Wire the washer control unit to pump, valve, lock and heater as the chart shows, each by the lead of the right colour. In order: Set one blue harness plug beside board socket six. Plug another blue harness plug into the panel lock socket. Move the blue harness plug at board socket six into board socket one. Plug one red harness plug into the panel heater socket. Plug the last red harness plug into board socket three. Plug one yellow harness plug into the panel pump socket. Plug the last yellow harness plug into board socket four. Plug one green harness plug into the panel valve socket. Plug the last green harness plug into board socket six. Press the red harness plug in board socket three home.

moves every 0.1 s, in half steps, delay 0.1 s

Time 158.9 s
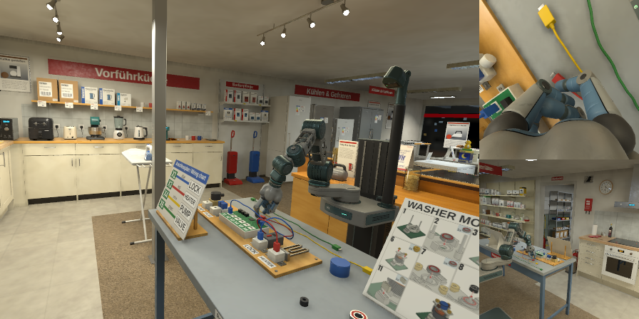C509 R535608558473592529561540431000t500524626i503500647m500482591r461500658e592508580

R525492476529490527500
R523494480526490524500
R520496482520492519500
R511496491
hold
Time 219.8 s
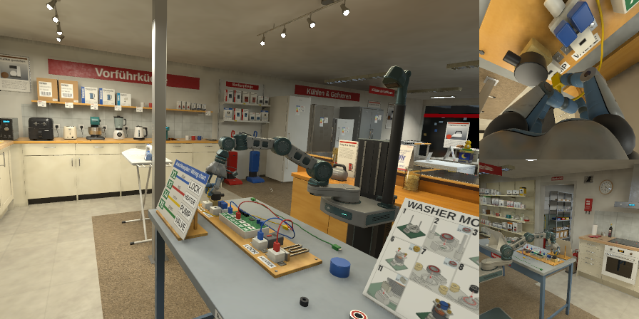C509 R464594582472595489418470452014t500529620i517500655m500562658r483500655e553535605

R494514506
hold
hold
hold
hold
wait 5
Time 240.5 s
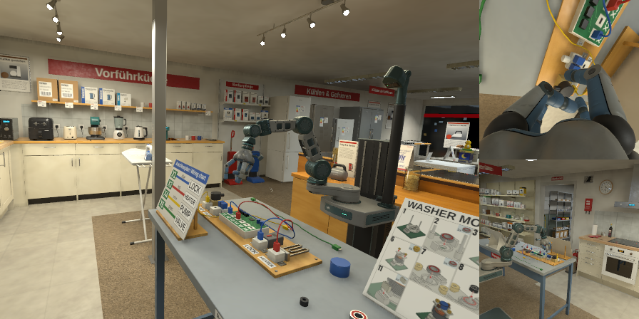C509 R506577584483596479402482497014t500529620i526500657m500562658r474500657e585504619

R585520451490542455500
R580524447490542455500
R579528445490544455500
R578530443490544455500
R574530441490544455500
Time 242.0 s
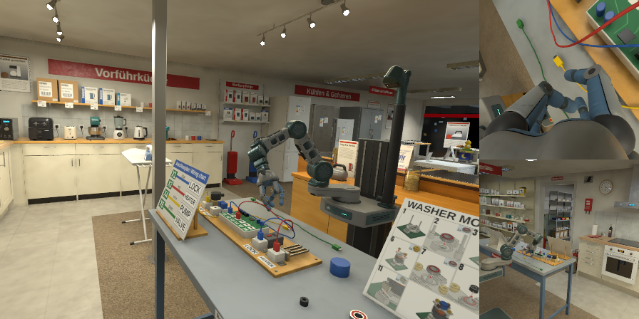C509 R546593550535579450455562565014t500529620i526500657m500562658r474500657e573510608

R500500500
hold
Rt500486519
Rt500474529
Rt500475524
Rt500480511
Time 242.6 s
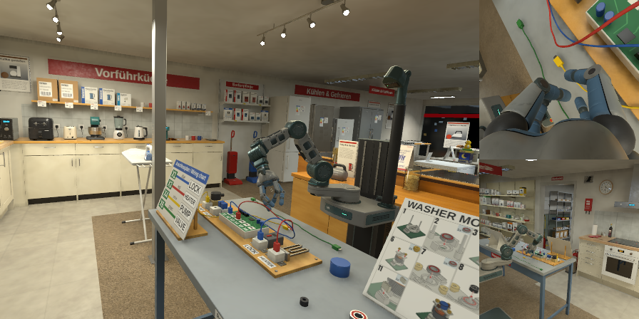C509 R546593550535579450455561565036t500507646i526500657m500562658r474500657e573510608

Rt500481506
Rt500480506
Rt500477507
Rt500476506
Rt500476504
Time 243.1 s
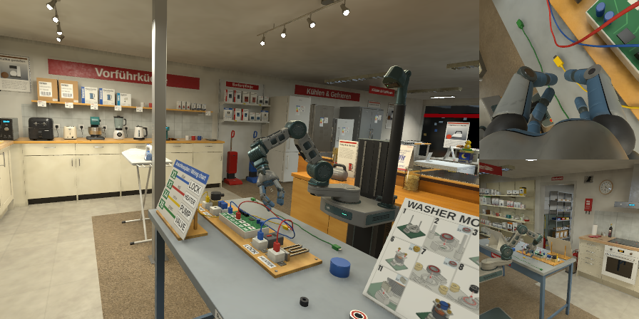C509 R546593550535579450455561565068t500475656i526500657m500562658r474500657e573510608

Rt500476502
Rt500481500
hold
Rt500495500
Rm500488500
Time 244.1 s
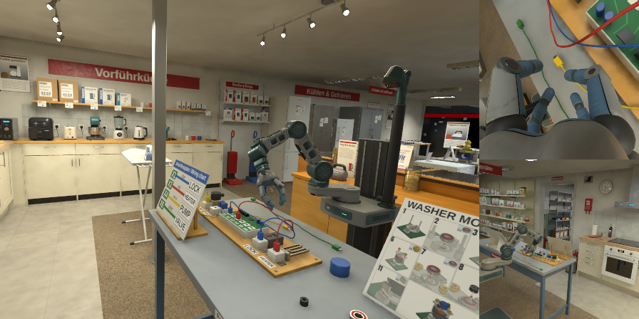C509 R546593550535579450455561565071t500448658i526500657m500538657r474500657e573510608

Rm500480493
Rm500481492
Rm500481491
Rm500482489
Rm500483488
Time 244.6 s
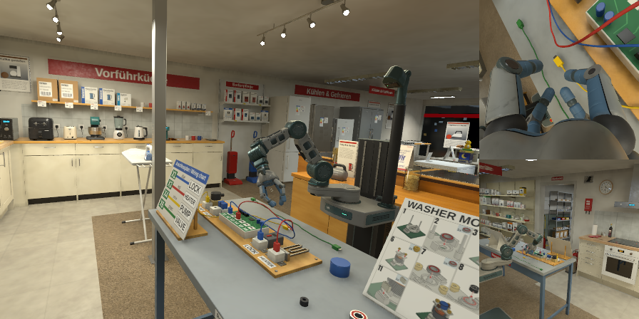C509 R546593550535579450455561565043t500448658i526500657m500510646r474500657e573510608

Rm500484487
Rm500485486
Rm500486486
Rm500489491
Rm500489484
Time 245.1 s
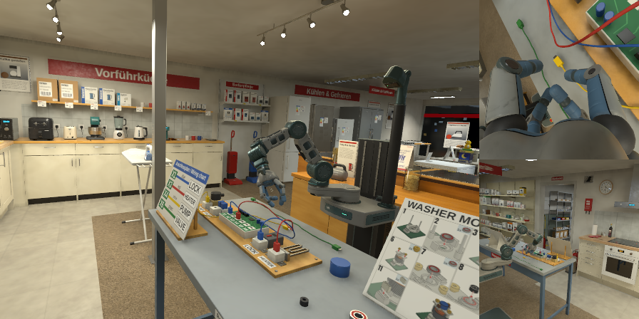C509 R546593550535579450455561565021t500448658i526500657m500488627r474500657e573510608

Rm500490484
Rm500491483
Rm500494485
Rm500497488
Rm500499490
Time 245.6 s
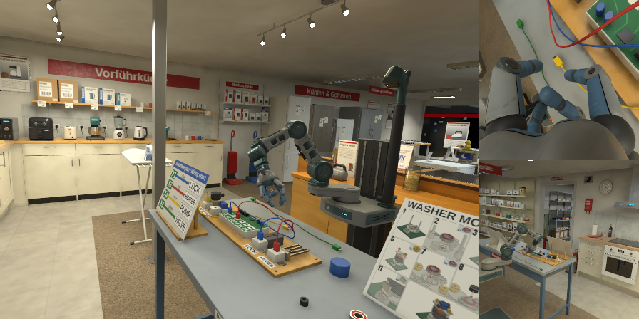C509 R546593550535579450455561565009t500448658i526500657m500477605r474500657e573510608

hold
hold
hold
Rt500522500m500500499
Rt500514505
Rt500523499
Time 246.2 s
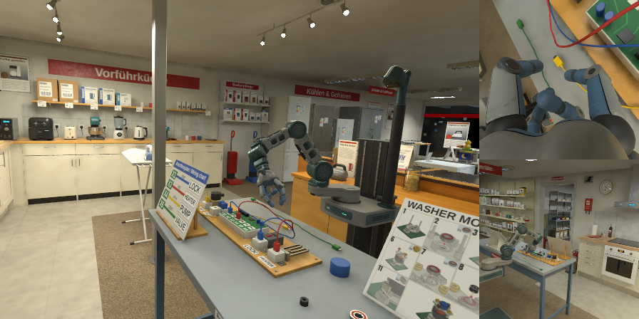C509 R546593550535579450455561565000t500459658i526500657m500477599r474500657e573510608

Rt500532487
Rt500535483
Rt500530483
Rt500523485
Rt500521485
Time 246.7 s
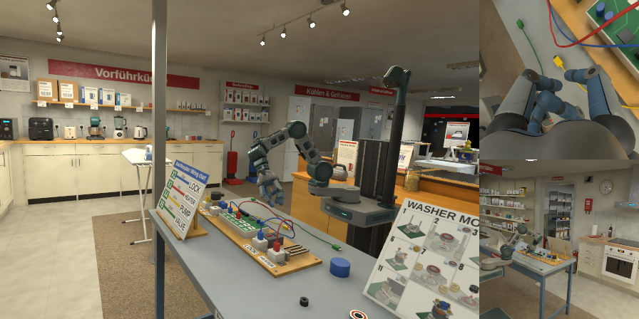C509 R546593550535579450455561565000t500502642i526500657m500477599r474500657e573510608

Rt500519484
Rt500517485
hold
hold
R507518489
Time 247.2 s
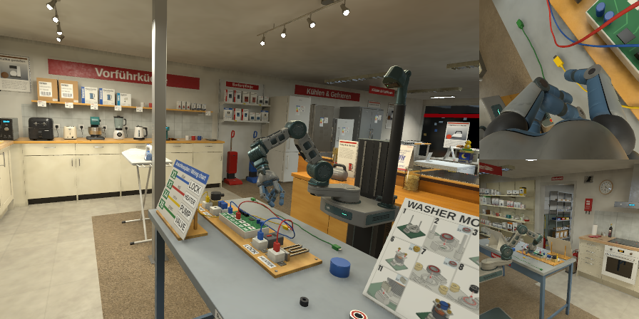C509 R546593550535579450455561565000t500520630i526500657m500481597r474500657e573510608

R514536476
R520552463e495508480
R523560456e492512474
R524560458
R524554461
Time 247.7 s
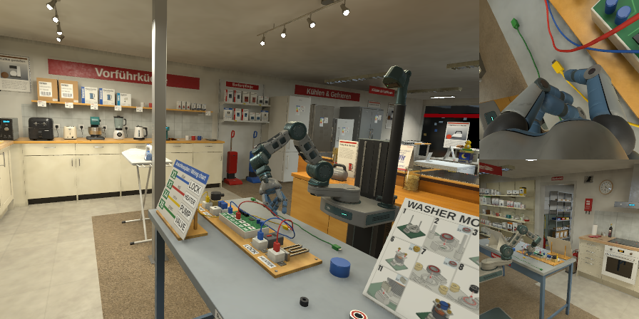C509 R551605542536579450455562564000t500521629i526500657m500481597r474500657e571513602

R519540468
R513528479
R507514489
hold
hold
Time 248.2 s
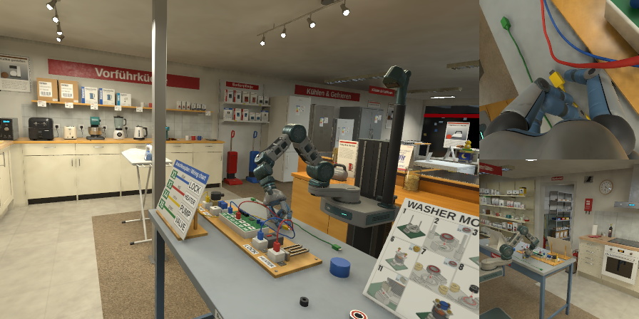C509 R554613536535579450455562565000t500521629i526500657m500481596r474500657e570515597

hold
Ri490500500r510500501
Ri480500491r520500491
Ri480500491r520500491
Ri481500489r519500489
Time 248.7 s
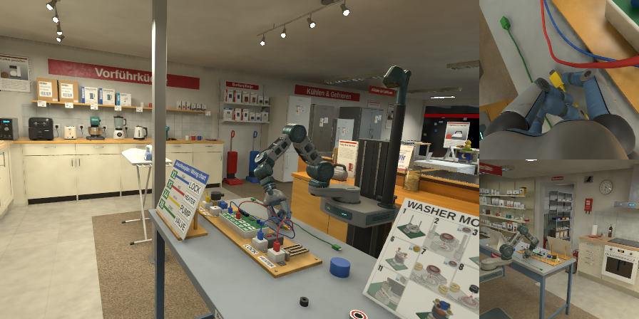C509 R554613536535579450455562565000t500521629i517500655m500481596r483500655e570515597

Ri481500489r519500489
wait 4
R501492502
R502482503
R503474505501500502500
R504468507500498504500
R506460506503492512500
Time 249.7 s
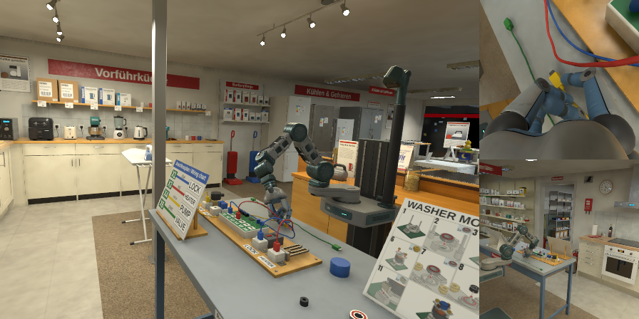C509 R555609537535579450454561565000t500521629i517500655m500481596r483500655e574512599

R506454506505484520500
R505446504509476532500
R498440504511470540500
R491434501513466546500
R481434495514464548500
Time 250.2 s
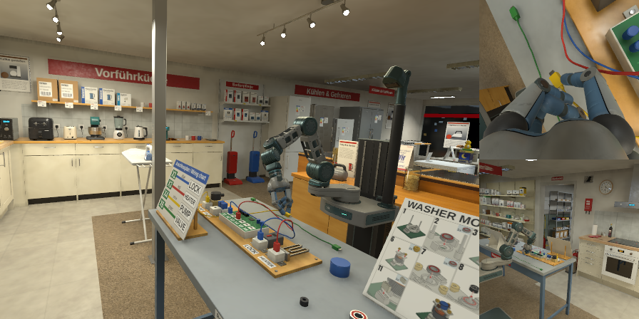C509 R555596538521589461429542557000t500521629i517500655m500481596r483500655e590502600

R470436487514464548500
R457438481514464548500
R449446476515466549500
R446452474513466550500
R443456473513464550500
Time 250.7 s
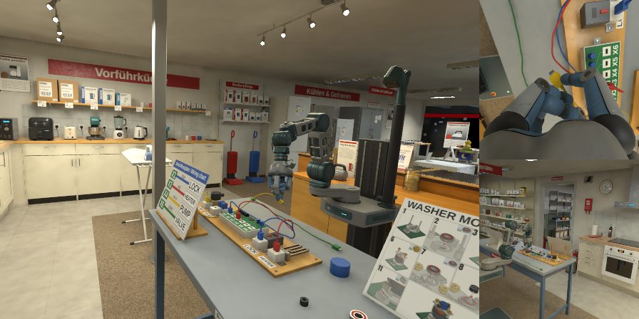C509 R544580535491596474406500533000t500521629i517500655m500481596r483500655e601499598

R438460473513464550500
R436466470513464550500
R434476466513466550500
R432486466513466550500
R432496463514464552500
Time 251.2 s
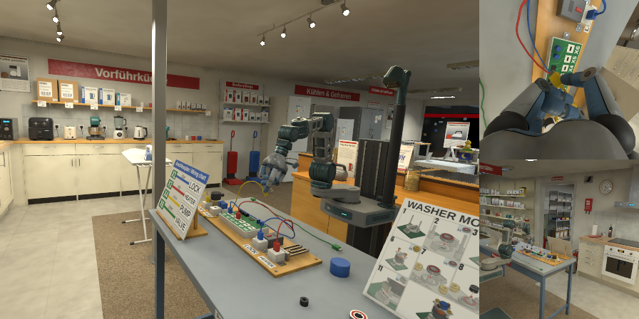C509 R527572528459588476409458500000t500521629i517500655m500481596r483500655e603500592

R433508465514464552500
R434520466513466550500
R445536472512468544500
R456550479510472541500
R475558493506480531500
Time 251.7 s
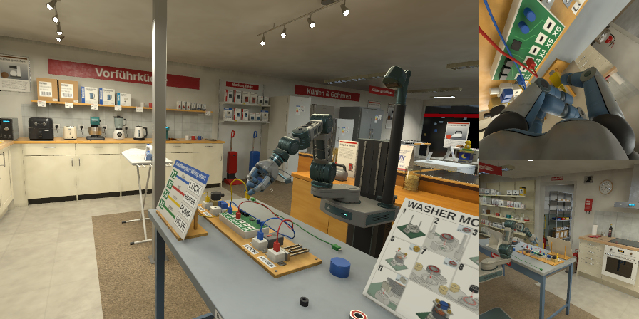C509 R511576519434569469438428469000t500521629i517500655m500481596r483500655e598502586

R492562507504486519500
R504556511
R504548511499498503500
R503540510
R503536510
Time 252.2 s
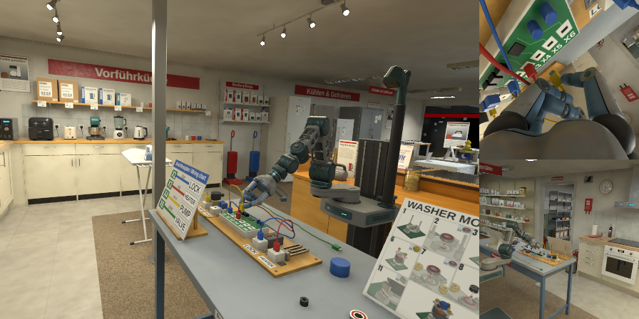C509 R509589521429561465450422463000t500521629i517500655m500481596r483500655e595505583

R503528510
R502520508
R500514504
hold
hold
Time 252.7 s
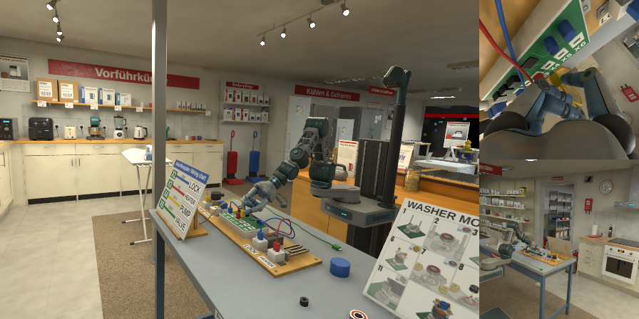C509 R510594522429561465450422463000t500521629i517500655m500481596r483500655e593506581

hold
hold
hold
hold
R502506499500498500500
R502512499498496501500
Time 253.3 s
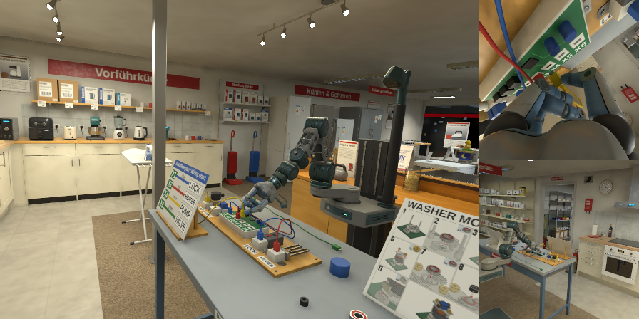C509 R510595522429561465450422463000t500521629i517500655m500481596r483500655e593506581

R502514499
R499512498
R499512498
R499514498
R497514499
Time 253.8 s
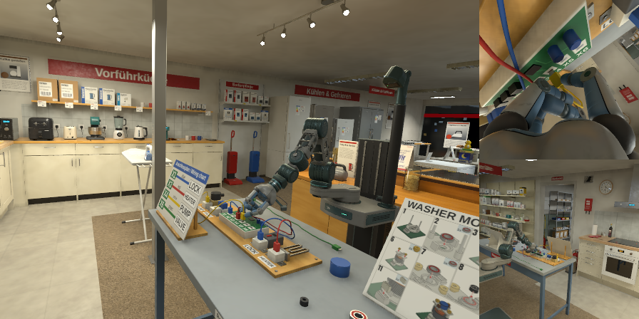C509 R510598522429561464451421463000t500521629i517500655m500481596r483500655e592507580

R497512499
R497512499
hold
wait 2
R497512499
R497516499
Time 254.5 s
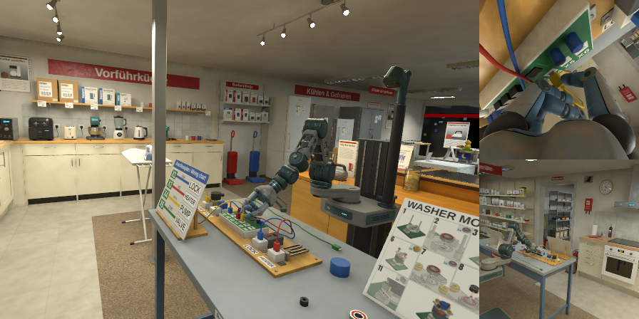C509 R510598522429560464452421463000t500521629i517500655m500481596r484500654e592507579

R497518499
R497518499
R497520499
hold
hold
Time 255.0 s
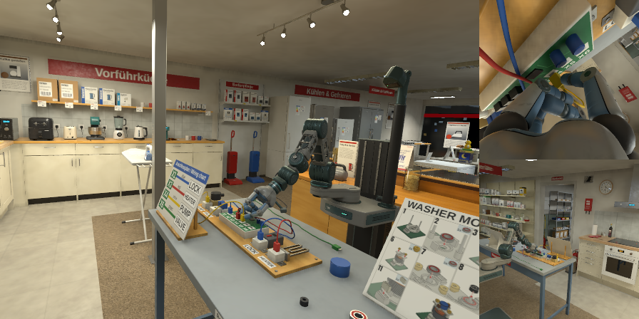C509 R510599522428560464452420463000t500521629i517500655m500481596r484500654e591508579

hold
R497512499
R500506500
hold
R499506498
hold
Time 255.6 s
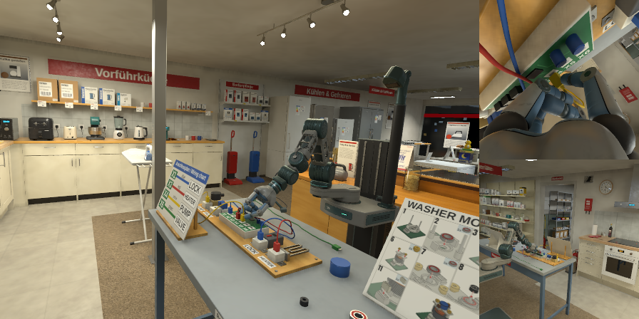C509 R510599522429560464452421463000t500521629i517500655m500481596r484500654e592508579

hold
Ri507500500r493500500
Ri509500499r491500499
hold
R498502501r493500500
Ri499500502r499500503
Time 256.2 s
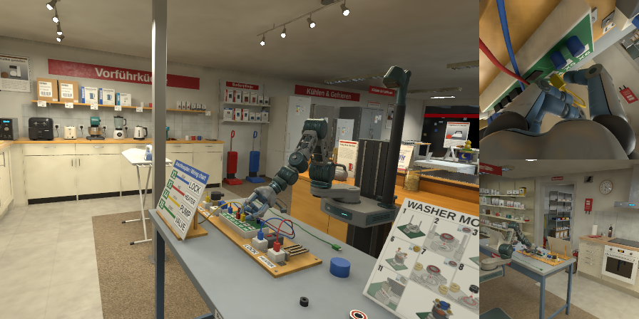C509 R510599522429561464451421463000t500521629i525500654m500481596r478500652e591508579

Ri496500502r506500502
Ri496500501r509500501
Ri497500500r508500501
Ri498500500r500500502
Ri498500501r494500504
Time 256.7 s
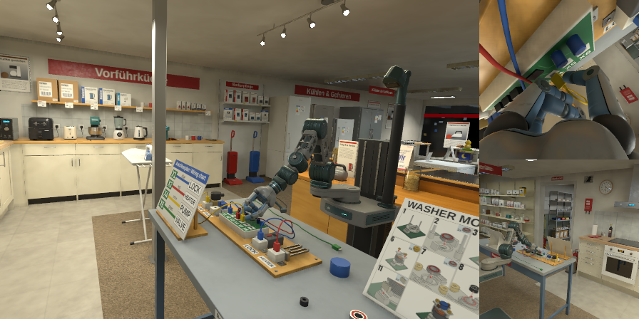C509 R510599522429561464451421463000t500521629i522500656m500481596r485500655e591508579

Ri497500501r489500504
Ri496500501r487500504
Ri499500500r493500501
R495494503495500496500r494500500
R491480505488500491500r496500499
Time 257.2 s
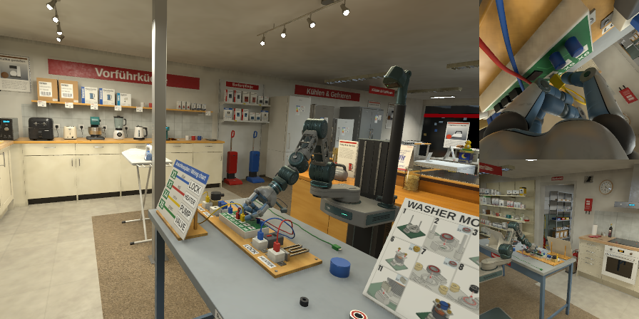C509 R510599521430561463451421463000t500521629i519500657m500481596r478500656e591507580

R491474505486498492500i501500500r497500499
Rr501500500
Rr502500501
Rr502500502
R498498501r501500502
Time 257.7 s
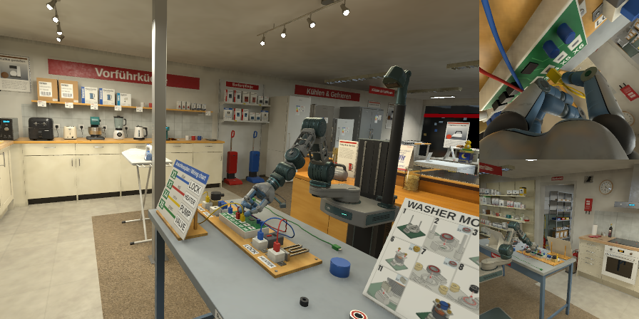C509 R510596522432561459448421468000t500521629i520500657m500481596r479500656e591506584

Rr501500501
Ri491500500r509500500
Rr509500500
Ri491500500r509500500
Ri494500501r505500501
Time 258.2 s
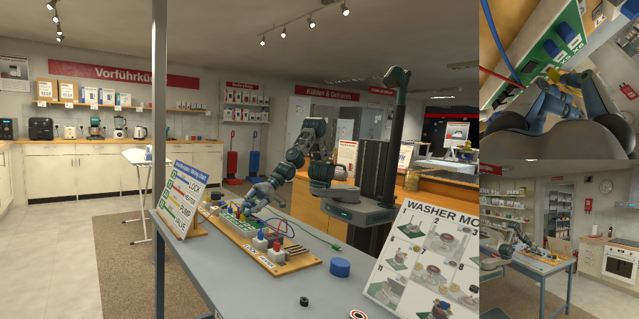C509 R509595522432561459448421468000t500521629i513500657m500481596r488500657e591506584

Ri491500499r505500500
Ri491500499r507500500
Ri488500497r509500498
Ri488500495r511500496
Ri489500494r513500493
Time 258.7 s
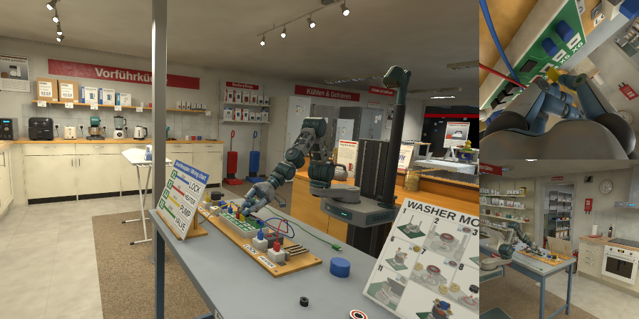C509 R509595522432561459449420468000t500521629i511500660m500481596r489500660e591506584

Ri496500497r509500495
Ri502500499r500500498
Ri506500500r496500499
Ri508500500r493500500
Ri507500500r493500500
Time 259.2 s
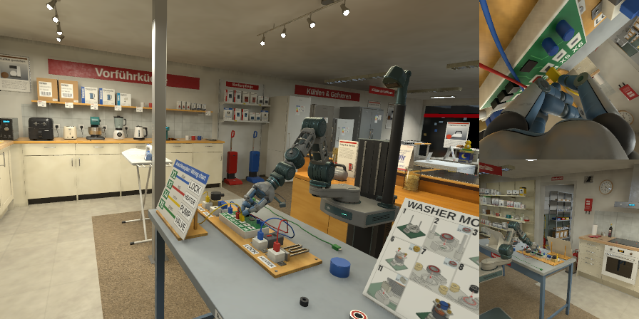C509 R509596522432561459448421468000t500521629i514500659m500481596r489500658e591506584

R500502500i499500499r499500500
R500506500i494500499r503500500
R499514503i493500499r504500500
R498518504r503500500
R498518504r502500500
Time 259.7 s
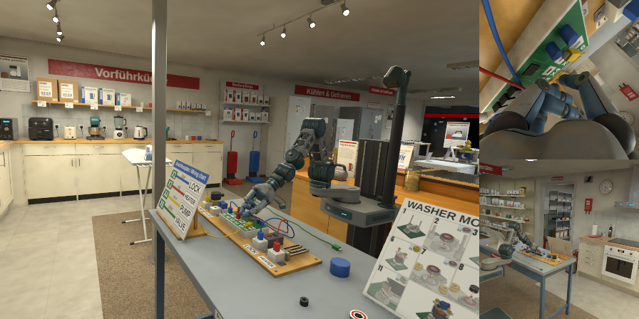C509 R509598522432561459448421468000t500521629i511500658m500481596r490500657e590507583

R499516503
R500516500
R500510500
R500502500
R500490500
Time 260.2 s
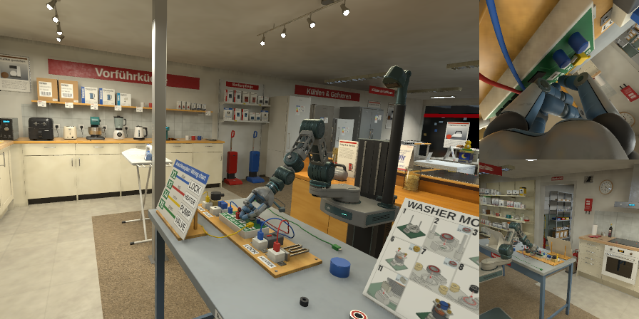C509 R509601523432561459448421468000t500521629i510500658m500481596r491500657e589508582

R500482500
R499476498
R498476501
hold
R500496500
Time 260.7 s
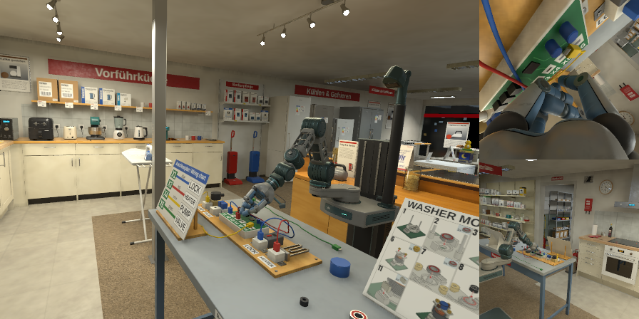C509 R509596523432561459448421468000t500521629i510500658m500481596r491500657e591506585

hold
hold
R500498500
R501492497
R503486494499500498500
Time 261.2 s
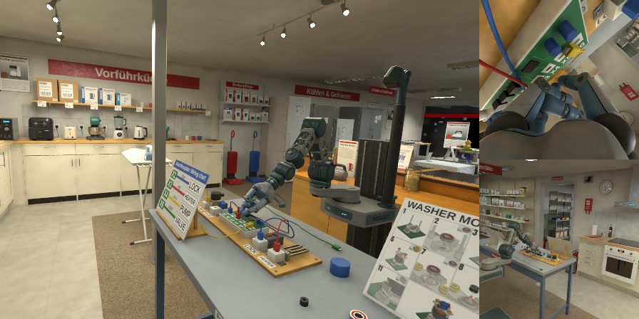C509 R509595523432561459448421468000t500521629i510500658m500481596r491500657e591506585

R506482487503498494500
R507480484511494487500
R510482478521486476500
R513486470529478467500
R512494468534474462500
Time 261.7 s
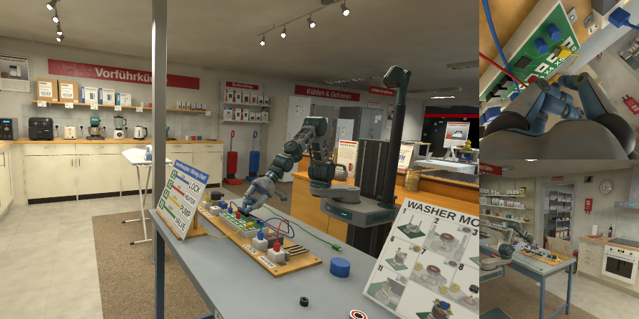C509 R512591518447576462440435453000t500521629i510500658m500481596r491500657e591505585

R512502468536474458500
R509508472536476458500
R509510476534476462500
R507512484525482472500
R506510490517488481500
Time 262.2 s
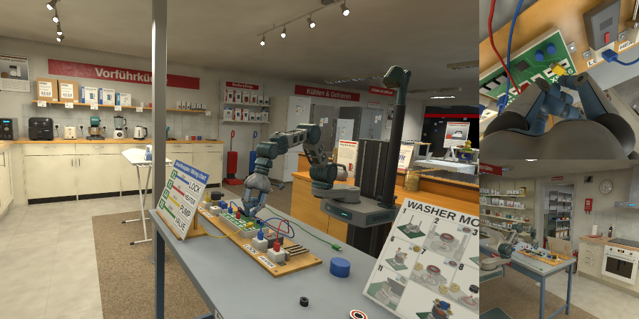C509 R515593511482596480438473427000t500521629i510500658m500481596r491500657e580516572

hold
hold
hold
R500500500i509500500r491500500
hold
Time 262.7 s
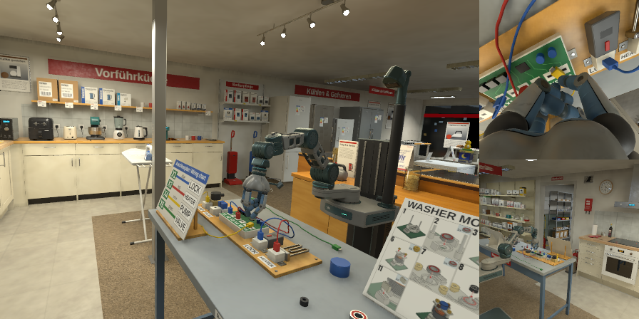C509 R516594511486597483438478424000t500521629i511500658m500481596r489500658e578519569

Ri509500500r491500500
Ri509500500r491500500
Ri509500500r491500500
hold
hold
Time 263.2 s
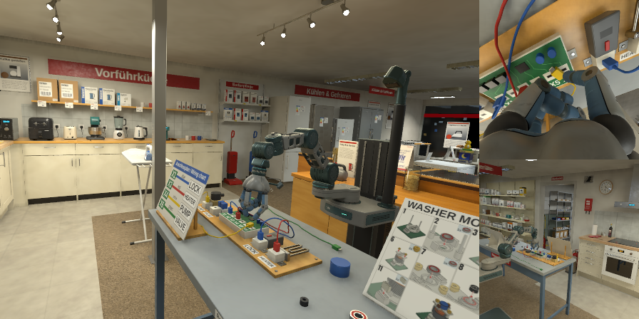C509 R516594511486597483438478424000t500521629i525500658m500481596r476500657e578519569

hold
hold
R500518496
R498536492501500497500
R495542491
R493532492
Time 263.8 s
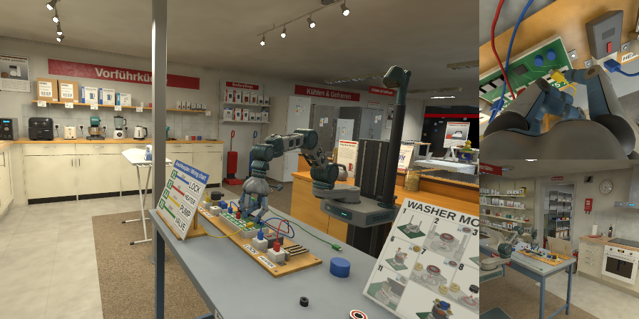C509 R515599510487598483438479424000t500521629i526500658m500481596r474500657e576522568

R496518498
hold
hold
hold
Ri490500500r511500500
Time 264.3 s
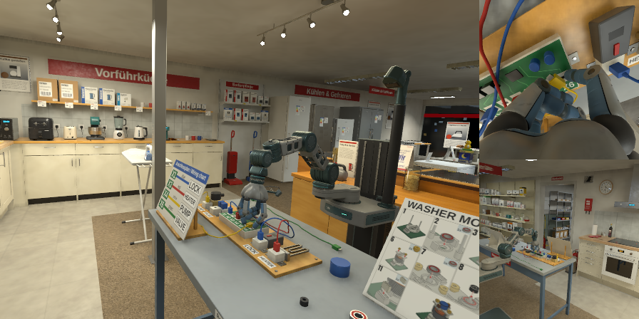C509 R515602509487598483438479424000t500521629i527500658m500481596r474500657e576523567

Ri480500491r520500491
Ri486500494r520500491
Ri490500499r519500489
Ri481500490r519500489
Rr518500489
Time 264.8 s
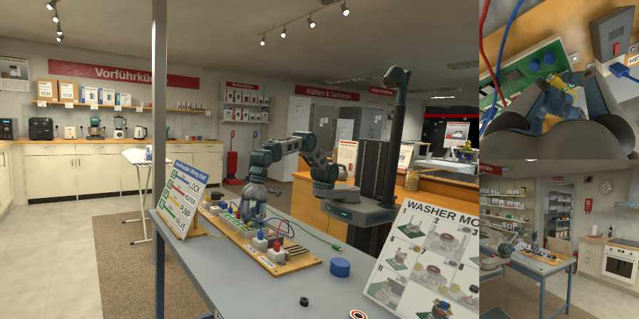C509 R515602509487598483438479424000t500521629i520500659m500481596r487500654e576523567

Rr518500489
Ri480500488r519500488
hold
hold
R500486500
R497470499
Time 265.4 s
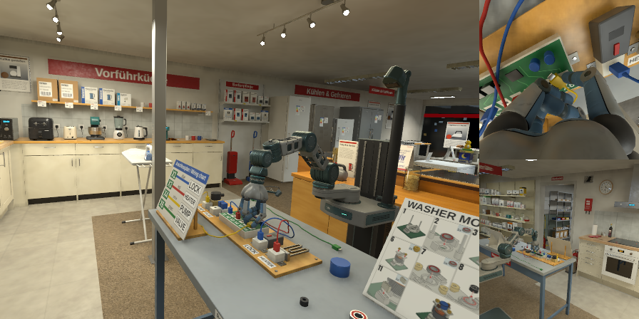C509 R515602509487598483438479424000t500521629i520500657m500481596r487500654e576523567

R496454500498498501500
R494444501497498502500
R488430507491500508500
R484422516485500513500
R470428540479500516500e513458574
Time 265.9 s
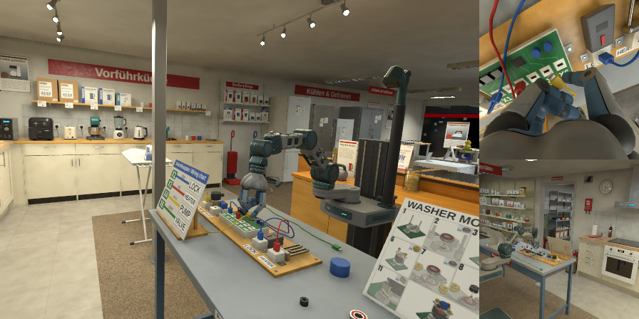C509 R512588510483596478440473425000t500521629i520500657m500481596r487500654e578517572

R458444563477500516500e507460588
R446470582480500514500e499470586
R444490588485500511500e491484577
R444502590491500505500e481498564
R443504593
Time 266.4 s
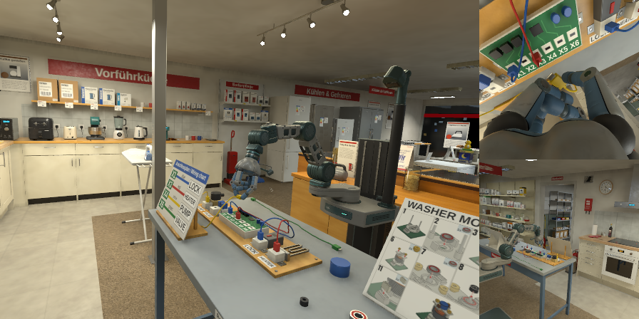C509 R501578527471589464444454431000t500521629i520500657m500481596r487500654e577511592

R445506592
R452510593
R477518596
R506526594
R542534577500510500500
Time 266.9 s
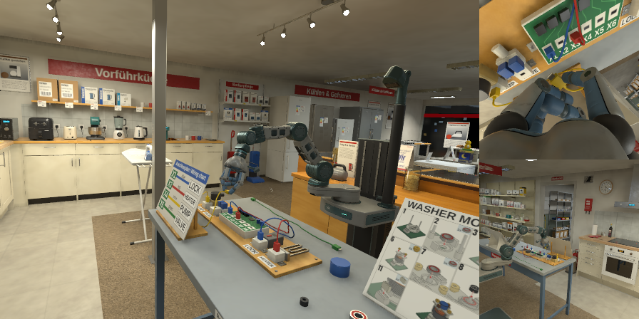C509 R490581552471588463444453432000t500521629i520500657m500481596r487500654e574511605

R568540562500522500500
R583542551500540500500
R588542548502556499500
R591544545502572496500
R593546537503582494500
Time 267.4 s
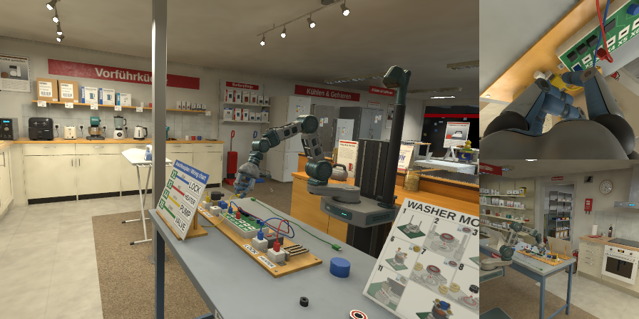C509 R508591567461588473425453453000t500521629i520500657m500481596r487500654e595500610

R593546518506592490500
R594546494505598485500
R588542465502598483500e507504413
R581536444499596482500
R573532430496590481500
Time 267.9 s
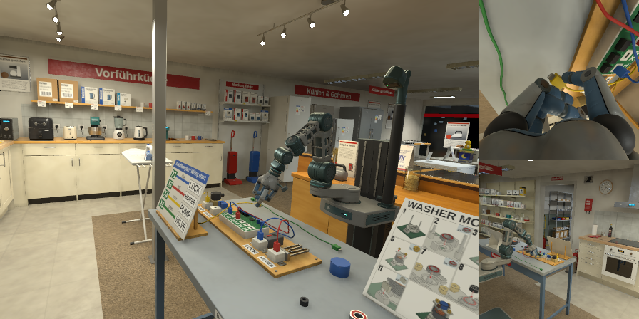C509 R531602568463593508411462524000t500521629i520500657m500481596r487500654e602500592

R568530422493582483500
R559524427491566484500
R550520434490552487500
R540516445491532492500
R533514453494514494500
